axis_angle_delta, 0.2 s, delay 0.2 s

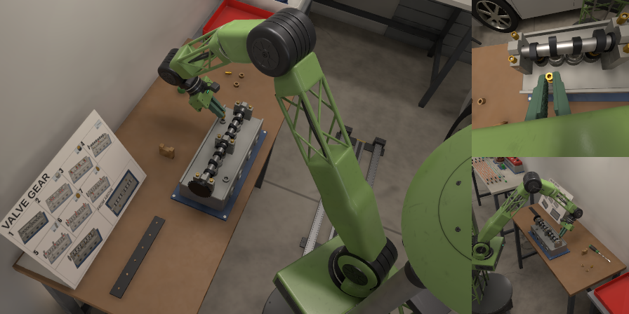R 703 112 124, -49 -50 -71, -71 70 0, 11. Base. Camera -64 686 1205, 45 -39 -81, -53 -84 11

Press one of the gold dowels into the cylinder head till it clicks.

position: 0.0 0.0 -0.3; rotation: 0.67 0.61 -0.43 0.1; gripper: 0.0
